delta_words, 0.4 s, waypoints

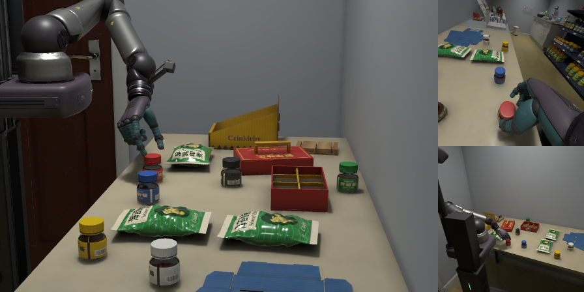R -166 373 1484, 39 89 -22, -48 0 -88, 37, tips 15 10 125, 15 82 126, 6 44 74, -10 40 66, -21 39 60. Base. Camera 458, 0 24 97, 100 0 0

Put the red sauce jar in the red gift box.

R right 1 down 21 near 1 close 7t500504500i500492500m500500499r500499499l501499499 B500500500
